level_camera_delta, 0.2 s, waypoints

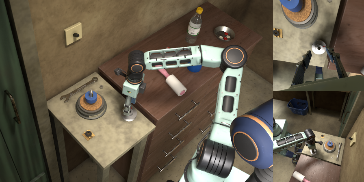R 94 1186 861, 0 100 -1, 36 1 93, 62. Camera 2141, 8 78 62, 99 -10 0

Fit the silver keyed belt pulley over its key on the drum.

R501514502500500500491
